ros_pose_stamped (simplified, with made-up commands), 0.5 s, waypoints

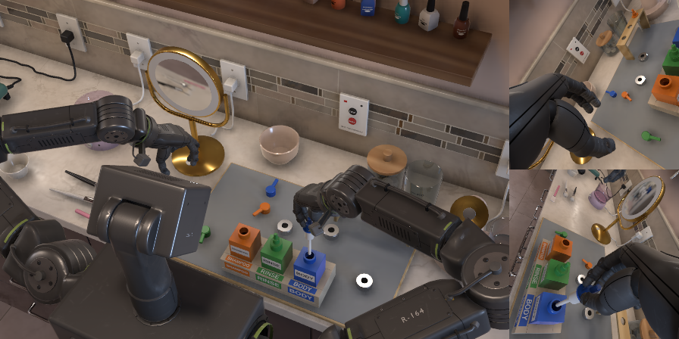R 423 -70 1093, 0 0 -100, 42 91 0, 7, tips 13 30 104, 20 49 105, 5 50 105, -8 35 47, -18 35 43. L 424 219 1129, 0 0 -100, -86 50 0, 44, tips 13 -11 105, 20 -67 106, 5 -67 105, -8 -34 56, -18 -33 49. Base. Camera -331 -415 2192, 57 34 -75, 46 -89 -6
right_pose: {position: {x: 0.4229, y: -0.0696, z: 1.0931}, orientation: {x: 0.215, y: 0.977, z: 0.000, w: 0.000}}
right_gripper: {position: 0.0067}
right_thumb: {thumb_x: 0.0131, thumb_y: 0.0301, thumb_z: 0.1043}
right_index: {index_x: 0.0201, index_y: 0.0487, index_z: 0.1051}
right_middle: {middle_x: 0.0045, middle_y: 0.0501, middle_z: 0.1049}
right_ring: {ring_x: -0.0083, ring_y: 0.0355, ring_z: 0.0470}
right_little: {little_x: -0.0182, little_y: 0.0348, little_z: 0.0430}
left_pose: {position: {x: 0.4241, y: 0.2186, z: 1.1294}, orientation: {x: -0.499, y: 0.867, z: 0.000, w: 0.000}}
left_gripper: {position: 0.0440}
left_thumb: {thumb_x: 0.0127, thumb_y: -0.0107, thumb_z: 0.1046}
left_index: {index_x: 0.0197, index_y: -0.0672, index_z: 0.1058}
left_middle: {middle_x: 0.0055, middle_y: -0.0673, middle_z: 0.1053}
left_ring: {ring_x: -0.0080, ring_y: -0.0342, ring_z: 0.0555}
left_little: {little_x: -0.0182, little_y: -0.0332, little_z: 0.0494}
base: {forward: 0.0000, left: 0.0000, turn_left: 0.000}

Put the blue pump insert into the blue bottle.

right_pose: {position: {x: 0.4218, y: -0.0700, z: 1.0567}, orientation: {x: 0.215, y: 0.976, z: 0.012, w: 0.017}}
right_gripper: {position: 0.0000}
right_thumb: {thumb_x: 0.0139, thumb_y: 0.0381, thumb_z: 0.1010}
right_index: {index_x: 0.0190, index_y: 0.0440, index_z: 0.1035}
right_middle: {middle_x: 0.0052, middle_y: 0.0461, middle_z: 0.1028}
right_ring: {ring_x: -0.0084, ring_y: 0.0356, ring_z: 0.0467}
right_little: {little_x: -0.0179, little_y: 0.0348, little_z: 0.0430}
left_pose: {position: {x: 0.4244, y: 0.2186, z: 1.1293}, orientation: {x: -0.499, y: 0.867, z: 0.000, w: 0.000}}
left_gripper: {position: 0.0443}
left_thumb: {thumb_x: 0.0128, thumb_y: -0.0102, thumb_z: 0.1045}
left_index: {index_x: 0.0197, index_y: -0.0671, index_z: 0.1059}
left_ring: {ring_x: -0.0080, ring_y: -0.0342, ring_z: 0.0556}
left_little: {little_x: -0.0181, little_y: -0.0332, little_z: 0.0495}
base: {forward: 0.0000, left: -0.0001, turn_left: 0.000}
